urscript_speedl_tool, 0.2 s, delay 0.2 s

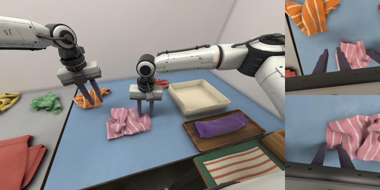R 13 415 321, 0 100 0, -100 0 4, 38. L -209 329 330, 9 100 2, 94 -9 32, 30. Base. Head -15 42. Camera 438, 0 67 74, 100 0 0

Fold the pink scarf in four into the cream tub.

speedl(in_tool([-0.005, 0.000, 0.024, 0.00, 0.00, 0.00]), a=5) # right
rq_move(179) # right
speedl(in_tool([0.000, 0.000, 0.000, 0.00, 0.00, 0.00]), a=5) # left
rq_move(195) # left
set_base([0.000, 0.000, 0.00])
set_head([0.00, 0.00])
